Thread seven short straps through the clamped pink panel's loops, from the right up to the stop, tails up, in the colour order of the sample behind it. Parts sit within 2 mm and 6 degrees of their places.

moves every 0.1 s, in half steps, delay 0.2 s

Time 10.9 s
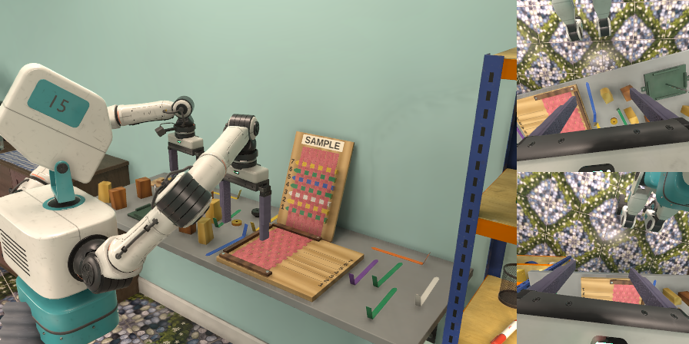C520 R490643526500600500430500571128e464593458 L441651619500600500430500571128e367597616

hold
R500496500 L500496500
R500488500e500488500 L500488500e500488500
R500476500e500474500 L500476500e500474500
R500464500e500464500 L500464500e500464500
R500456500e498460501 L500456500e502460499
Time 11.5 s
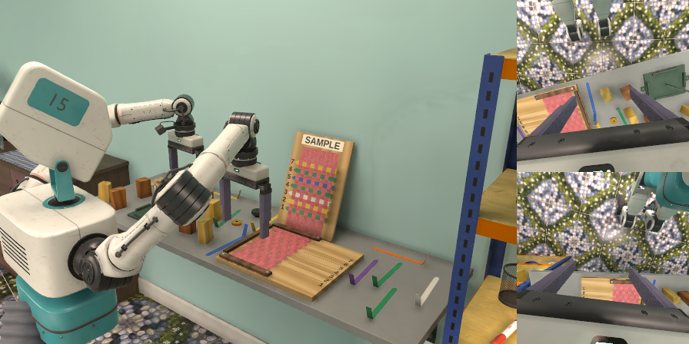C520 R490640526500600500430500571128e463590458 L441648619500600500430500571128e367594616

R500450500e498456501 L500450500e502458496
R500454500e498458501 L500454500e502458499
R500460500e500460500 L500460500e500460500
R500462500e500460500 L500462500e500460500
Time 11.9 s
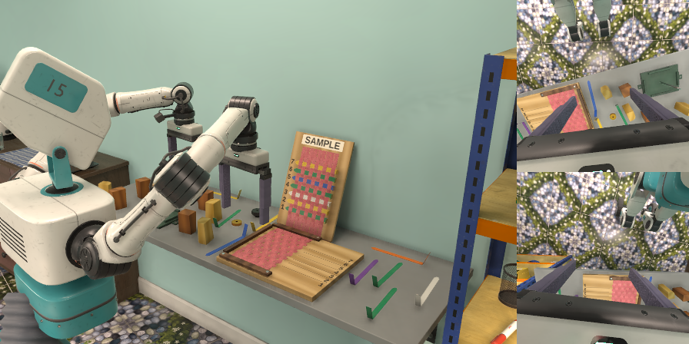C520 R490630526500600500430500571128e463581458 L441637619500600500430500571128e368585616

R500460500e500460500 L500460500e500460500
R500462500e500460500 L500460500e500460500
R500462500e500460500 L500462500e500460500
R500460500e500460500 L500460500e500460500
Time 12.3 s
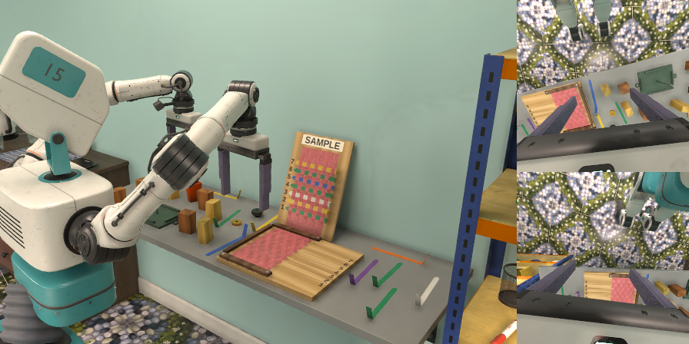C520 R490621526500600500430500571128e463572458 L441629619500600500430500571128e368576616

R500458500e500460500 L500460500e500460500
R500460500e500460500 L500460500e500460500
R500462500e502460499 L500462500e498460501
R500460500e500460500 L500460500e500460500
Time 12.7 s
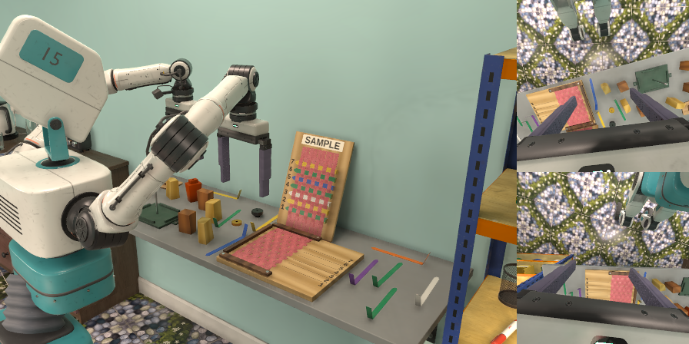C520 R490612526500600500430500571128e463563458 L441620619500600500430500571128e368567616

R500460500e500460500 L500460500e500462500
R500462500e500462500 L500462500e500462500
R500466500e502462499 L500466500e498462501
R500472500e503464497 L500472500e498462504
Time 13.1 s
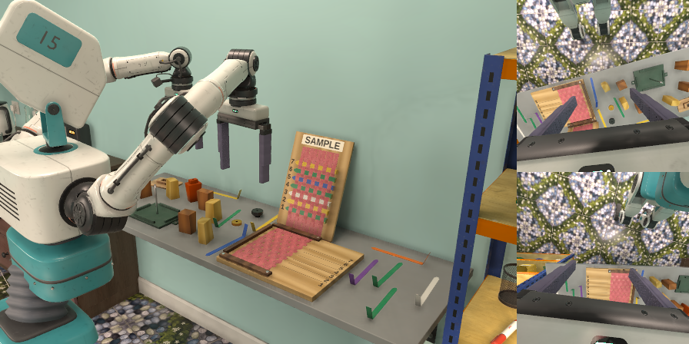C520 R490603526500600500430500571128e463554459 L441611619500600500430500571128e368559616

R500484500e503474497 L500482500e498472504
R500494500
hold
hold
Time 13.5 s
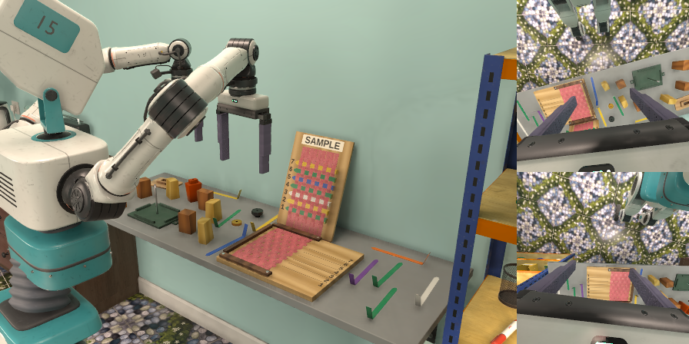C520 R490599526500600500430500571128e464549458 L441607619500600500430500571128e367553616

hold
hold
B502500502
B511500512
B524501526
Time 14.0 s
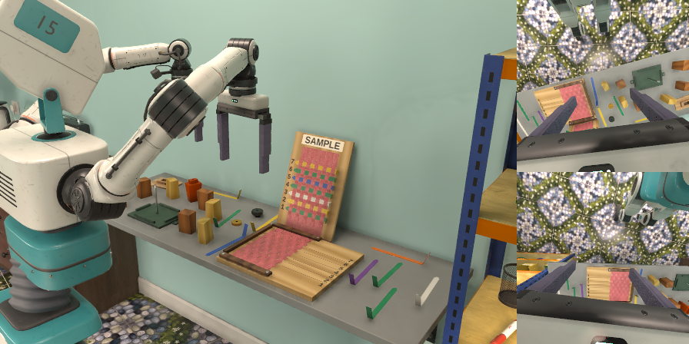C520 R490599526500600500430500571128e464549458 L441607619500600500430500571128e367553617

R504502507 L502504506 B538501541
B549502553
L499502506 B557503561
R500500503 B560504565
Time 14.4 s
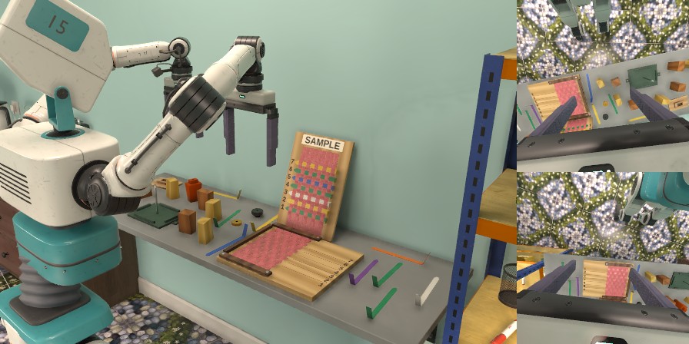C520 R497599547500600500423500564128e480549481 L440607634500600500423500564128e366553627

B559504565
B555503560
B548502552
B537502541
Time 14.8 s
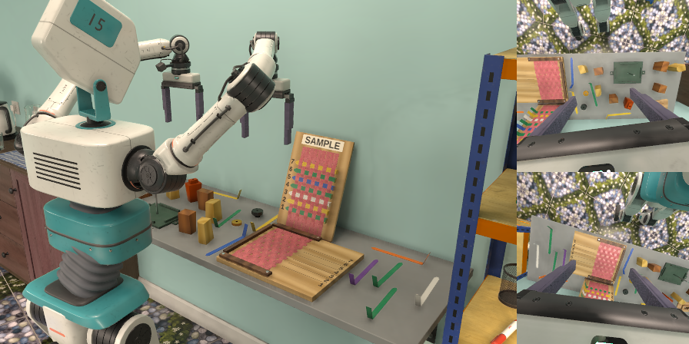C520 R505599593500600500412500548128e501549525 L432607668500600500412500548128e361553646

B524501527
B510500512
R501498492 L502496493
hold
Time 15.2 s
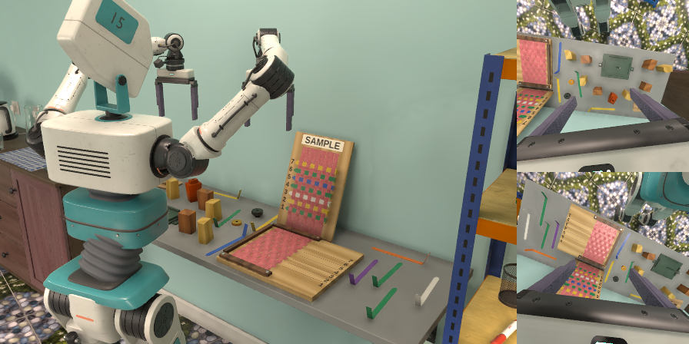C520 R506599620500600499408500538128e508549546 L425607686500600499408500538128e358553654

hold
hold
hold
hold
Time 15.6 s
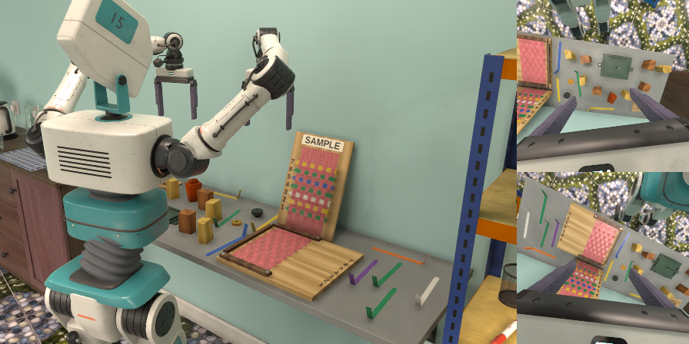C520 R506599618500600500408500538128e508549545 L425607684500600500408500538128e358553653

hold
hold
R505508491500514500460
R513518479503530500460
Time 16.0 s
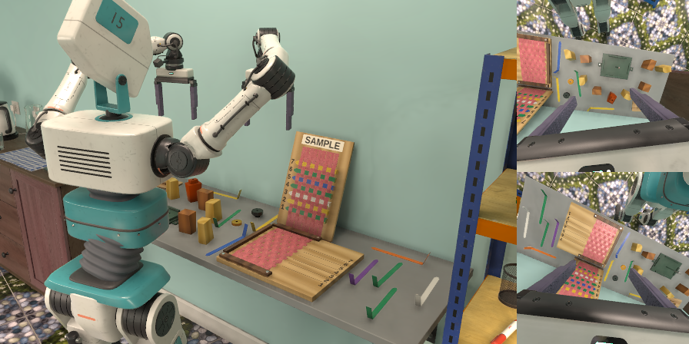C520 R506599618500600500408500538128e508549545 L425607684500600500408500538128e358553654

R523532462506550501460
R532542448507568502500
R535546442505576503460
R535548442505578503460
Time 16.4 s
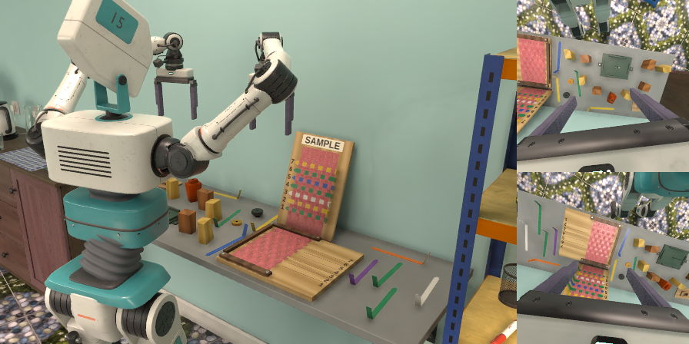C520 R510605612500600503422498563094e511554534 L425607685500600500408500538128e358553654

R535548442507578505460
R535548442505580506460e511566431
R535548442504580507463e502560436
R535548442505578509500e486546436
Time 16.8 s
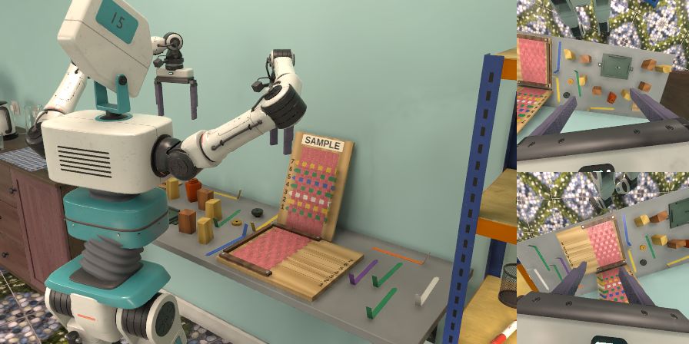C520 R518615599499600509471491595056e515568519 L425607684500600500408500538128e358553654

R536548439505578509500e464520431
R536548437505580509500e447496432
R536548439503580510500e443482443
R534548441505578512500
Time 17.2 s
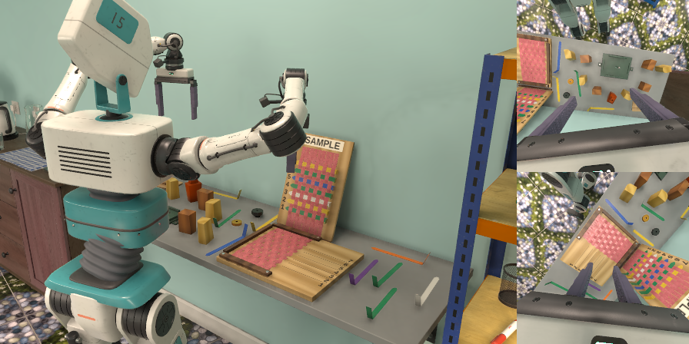C520 R526626587499599514530487594048e508574504 L425607684500600500408500538128e358553654

R537548441506578513500
R537548441506578513500
R537548441504576515500
R535548442506576516500
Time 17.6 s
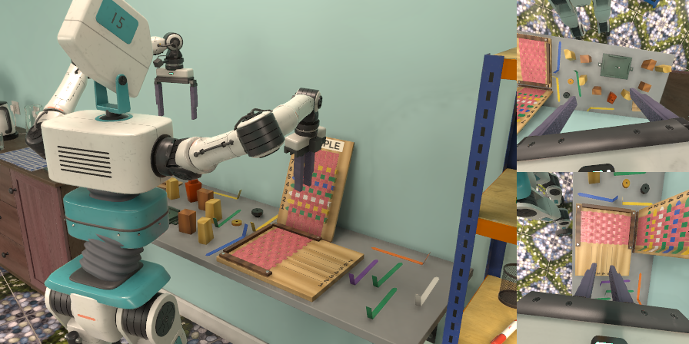C520 R533637574499598519579489560030e496571495 L425607684500600500408500538128e358553654

R535548442506578516500
R534548441504576517500
R537548441505576519500
R535548442505576519500
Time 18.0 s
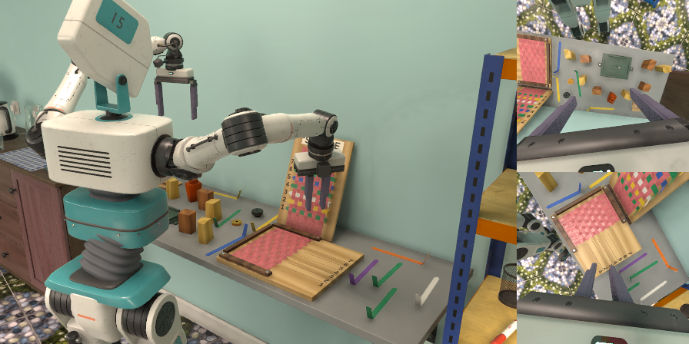C520 R541647561499597524600500505030e490569491 L425607684500600500408500538128e358553654

R535548442504576520500
R535548442505576522500
R535548442506574523500
R537548441506574523500
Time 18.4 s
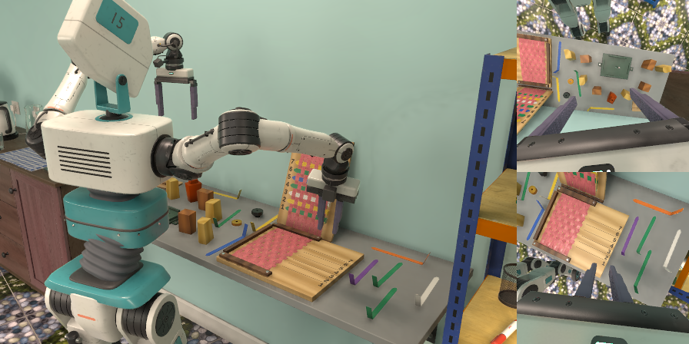C520 R549658548499596529585516450030e490569491 L425607684500600500408500538128e358553654

R537548441505574525500
R535548442503574526500
R535548442503574526500
R535548442504572527500
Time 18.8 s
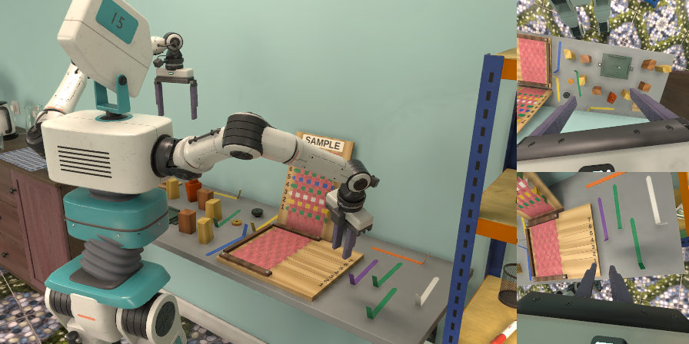C520 R557668535498594535540532414030e494573492 L425607684500600500408500538128e358553654

R535548442506572529500e532538507
R535548442503572529500e533542509
R534546446503566529500
R530542455503558526500
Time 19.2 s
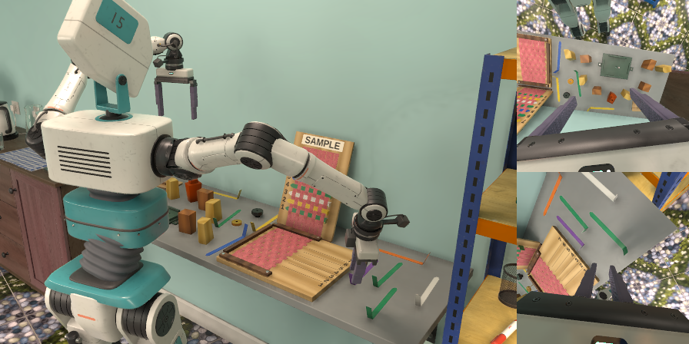C520 R564679522498592540481539410030e501581494 L425607684500600500408500538128e358553654

R520536471501538514500
R509530485499518506500
R502516493
hold
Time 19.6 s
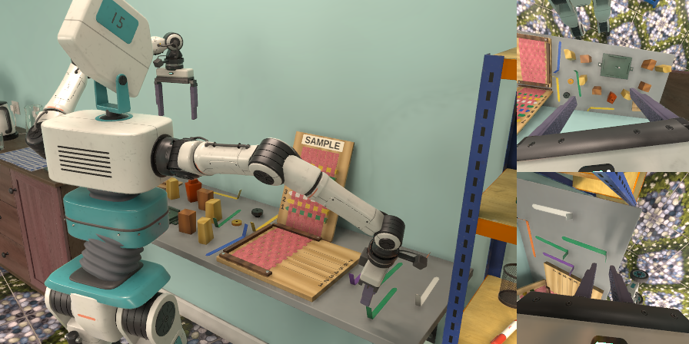C520 R570688514499591542445535424030e507589497 L425607684500600500408500538128e358553654

hold
R500500500
R500502500
R501512504
R502522509
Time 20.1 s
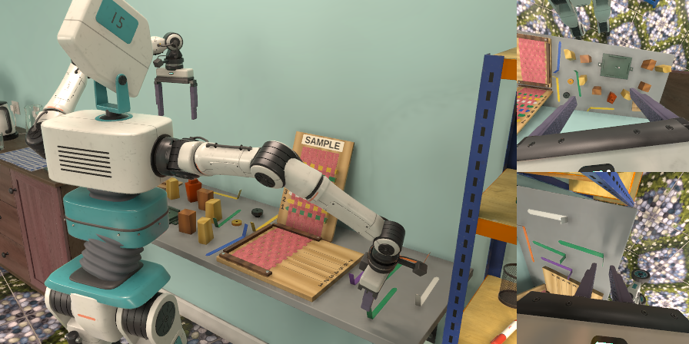C520 R570689514499591542444534425030e507589497 L425607684500600500408500538128e358553654

R506534513
R507540515
R506534513
R504522507500500500470
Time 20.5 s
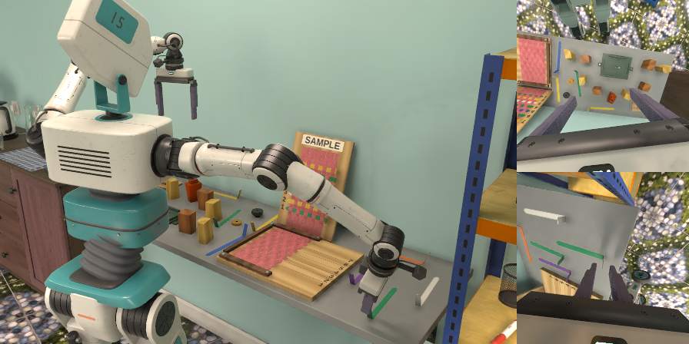C520 R571695516499591542444534425030e510593499 L425607684500600500408500538128e358553654

R502512506
R500508503
hold
hold
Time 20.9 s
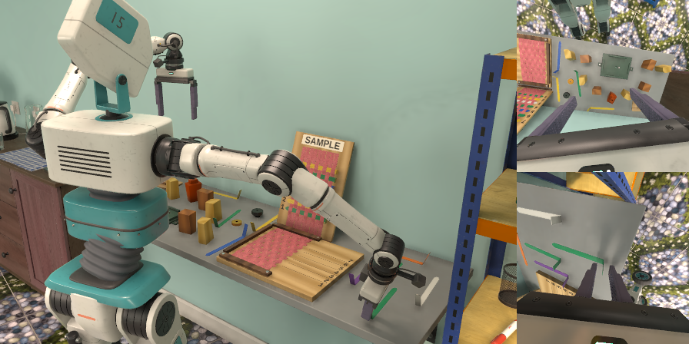C520 R571699518499591542444535425007e511595500 L425607684500600500408500538128e358553654

R500502500
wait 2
R500484500
R498462501
R497432505500492500500
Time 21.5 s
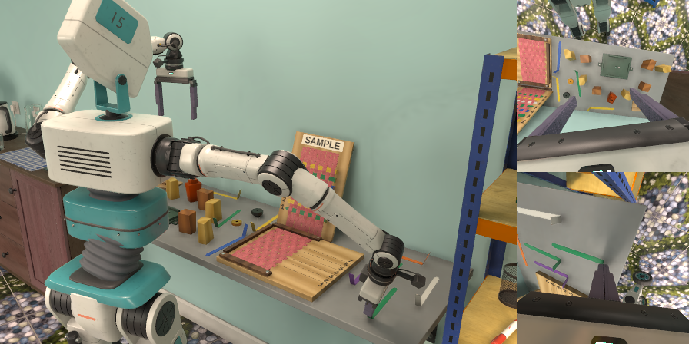C520 R571698518499591542444534425000e511594500 L425607684500600500408500538128e358553654

R493412511500480500500
R483426524500456500500
R475456539500434500500
R471486547500424500500
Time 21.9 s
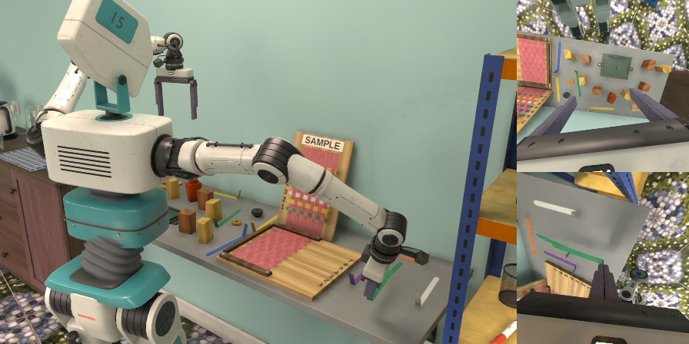C520 R569682520492591541458534416000e509586499 L425607684500600500408500538128e358553654

R471504547500422500500
R473516546500422500500
R472522544498422501500e528530531
R472524544497424500500
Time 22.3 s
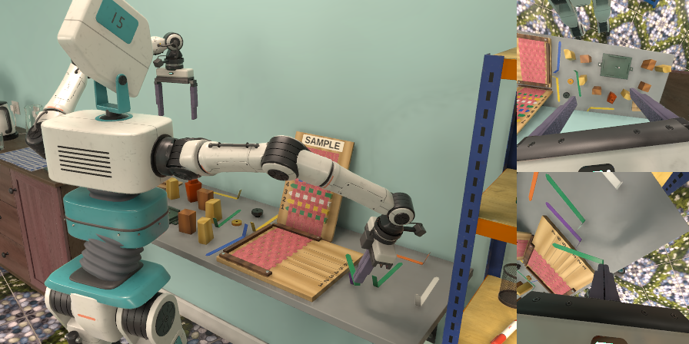C520 R563682530471591529512533406000e515589506 L425607684500600500408500538128e358553654

R474522544499426498500
R476522540500430500500
R478522536498438501500
R482520528498460501500
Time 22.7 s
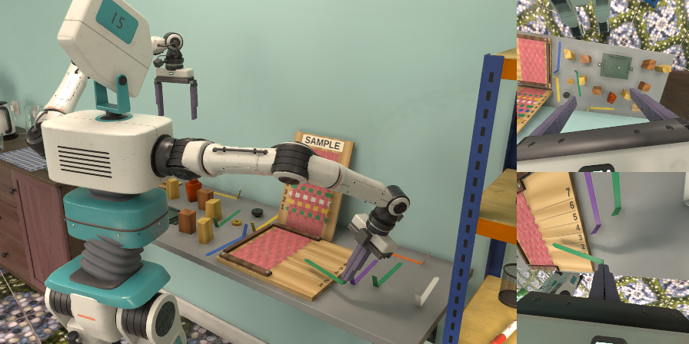C520 R558687540461592508560532427000e520594512 L425607684500600500408500538128e358553654

R484518518500480500500
R491510508
hold
hold
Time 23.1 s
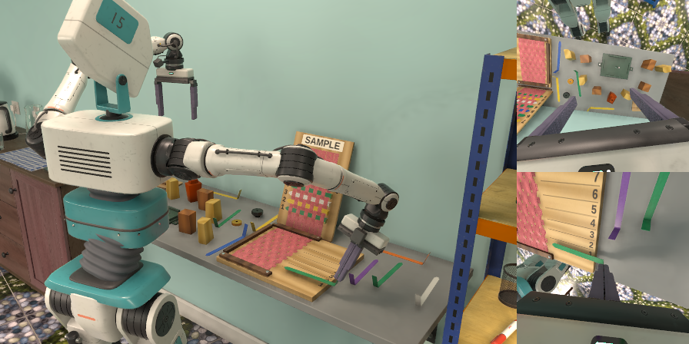C520 R554691544460592499574532441000e521596514 L425607684500600500408500538128e358553654

R492506509
R481512518499500498500
R474514524
R470512527
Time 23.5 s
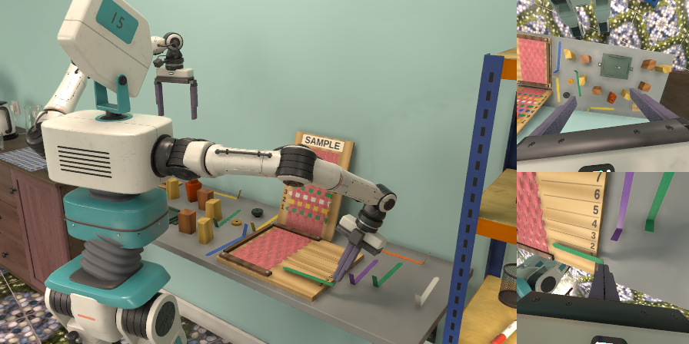C520 R552692546460592499574531440000e521595514 L425607684500600500408500538128e358553654

R466508528
R465502529
R465500529
R462500529
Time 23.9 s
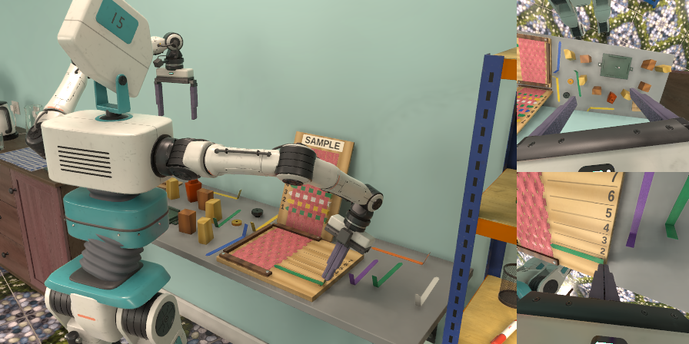C520 R545694552461592498574531440000e520594513 L425607684500600500408500538128e358553654

R452502537
R444502546501500502500
R438502551503500503500
R435502551
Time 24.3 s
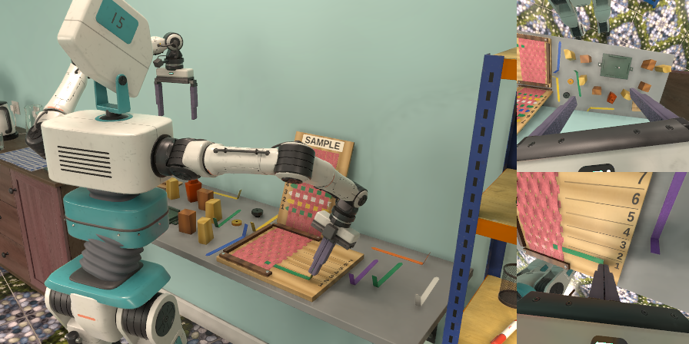C520 R535694560461592499574531440000e520593513 L425607684500600500408500538128e358553654

R435502551503500503500e504510505
R437500549e505514506
R449500542e505512506
R463500531
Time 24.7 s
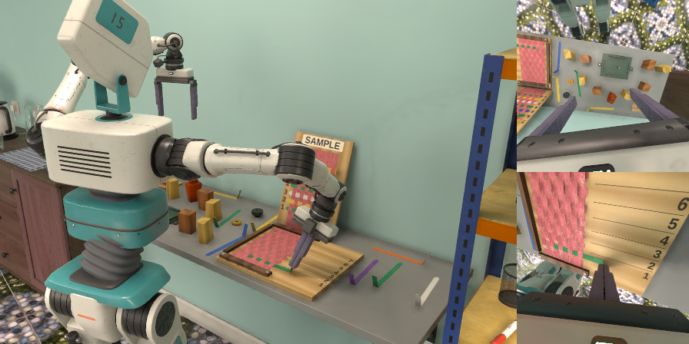C520 R521694571459591500574533441000e520594513 L425607684500600500408500538128e358553654

R475500520
R483500514
R489500509
hold
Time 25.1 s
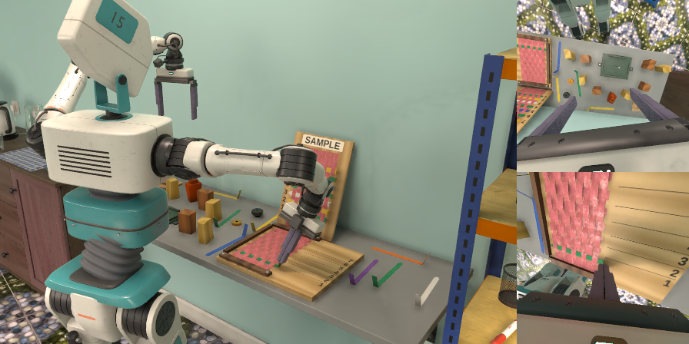C520 R515694576459591500574533441000e521596515 L425607684500600500408500538128e358553654

hold
R497498503500500500530
hold
hold
R500500500
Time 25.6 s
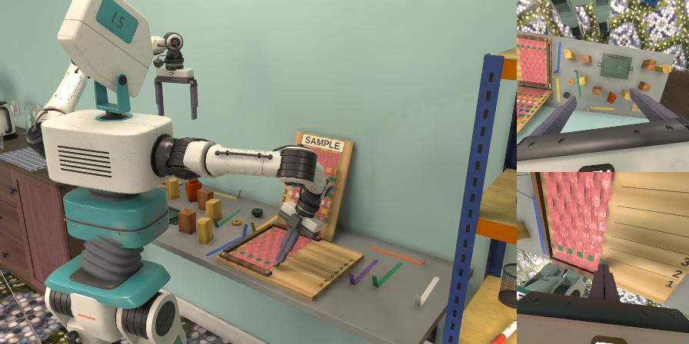C520 R515694577460592499574532441001e521596515 L425607684500600500408500538128e358553654

hold
hold
R504492499
R509478498
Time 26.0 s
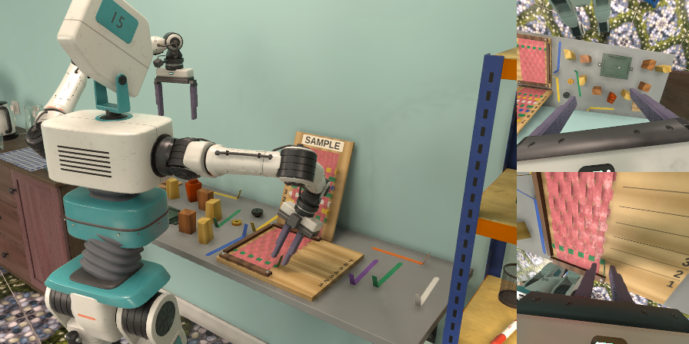C520 R514694577459591500574532441030e521596515 L425607684500600500408500538128e358553654

R507466512502500496500
R500456541507500489500
R489462569509500482500
R476482584511500478500
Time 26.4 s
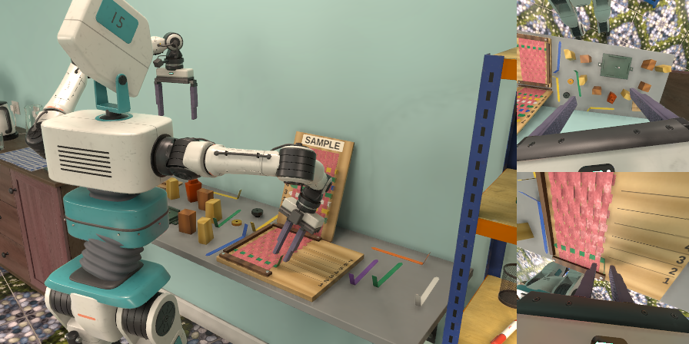C520 R516689579462592501574532441030e521595514 L425607684500600500408500538128e358553654

R468500594512500477500
R467506598514500476500
R467506598514502476500
R465506596514502476500
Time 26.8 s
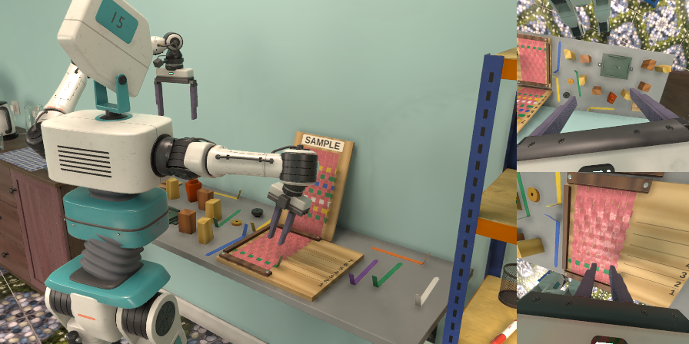C520 R511686598477597508579523443030e525601521 L425607684500600500408500538128e358553654

R465504596514500476500
R465504596512500474500
R467504595511502475500
R467504595512502477500
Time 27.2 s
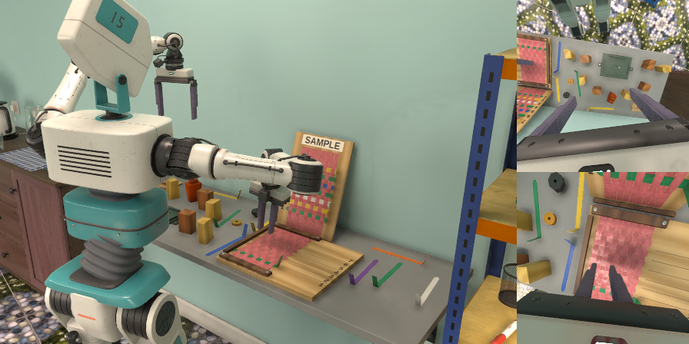C520 R503687619496598518582513445030e529613539 L425607684500600500408500538128e358553654

R469504591512500477500e490544601
R471506581511500478500
R480510558510500484500
R489518530505500491500
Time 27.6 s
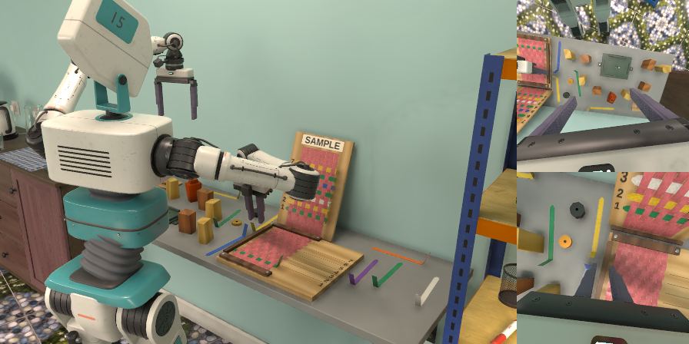C520 R496688639513596526584503445030e527624561 L425607684500600500408500538128e358553654

R496518511
hold
hold
hold
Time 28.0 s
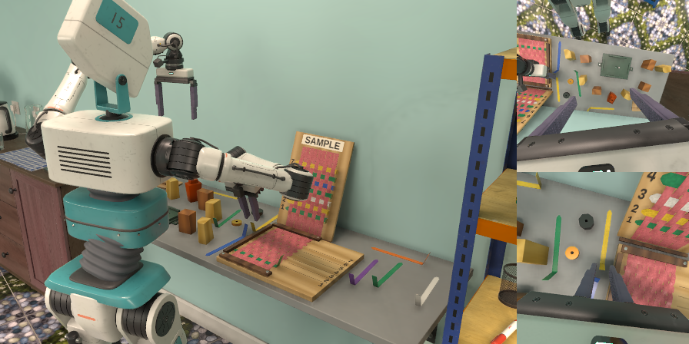C520 R494691645519594528583500445030e525627565 L425607684500600500408500538128e358553653

hold
R501512502
R503526503
R502540506
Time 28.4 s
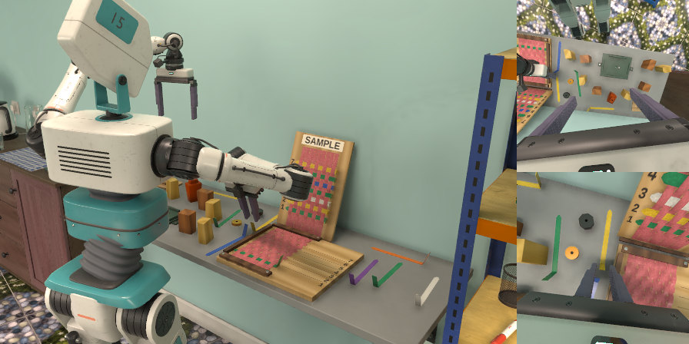C520 R494692645519594528584500445030e525627565 L425607684500600500408500538128e358553654

R504548507
R502540506
R503526503501500502479
R501514502
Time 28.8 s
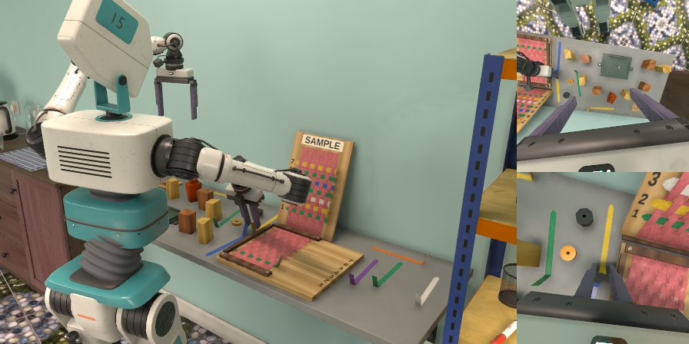C520 R494701647519594528584500445030e524631566 L425607685500600500408500538128e358553654

R501508502
hold
hold
hold
